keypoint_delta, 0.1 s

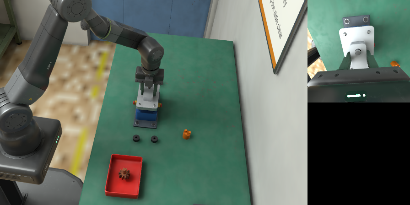R 45 1063 994, 0 100 0, 100 0 -8, 40. Base. Camera 1175, 5 75 66, 100 -6 0

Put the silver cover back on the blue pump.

R499504500511500499491500501
